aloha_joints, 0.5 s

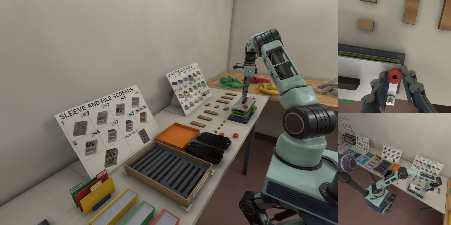R joints 43 48 -30 63 23 74 -95, 362 -528 933, 1 0 -100, 42 -91 1, 25. Torso joints 281. Base. Camera 81 680 1360, 55 -71 -44, -80 -59 -5
[0.745, 0.833, -0.518, 1.100, 0.396, 1.293, -1.651, 0.18, 0.281, 0.000, 0.000, 0.000]

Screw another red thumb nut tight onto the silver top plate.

[0.650, 0.890, -0.733, 1.093, 0.569, 1.342, -0.618, 0.14, 0.280, 0.000, 0.000, 0.000]
